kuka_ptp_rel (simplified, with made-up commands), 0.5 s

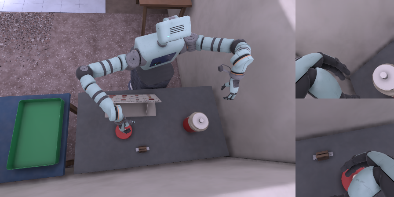R joints 78 106 -62 108 -95 81 -108, 471 -378 267, 9 69 -72, 45 -67 -59, 49, tips 13 8 104, 20 70 105, 5 70 105. L joints 118 65 -60 91 128 -114 83, 518 159 471, 0 0 -100, -98 17 0, 39, tips 13 -13 104, 20 -65 106, 5 -65 105. Torso joints 222. Base. Camera 590 -414 1172, -26 21 -94, 38 92 10

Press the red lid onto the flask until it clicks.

R: PTP_REL {A1 19.84, A2 -22.27, A3 -43.51, A4 -26.26, A5 9.49, A6 22.98, A7 47.43}
R: GRIP(48.9)
L: PTP_REL {A1 0.07, A2 0.16, A3 0.01, A4 0.32, A5 0.11, A6 -0.04, A7 0.22}
L: GRIP(38.6)
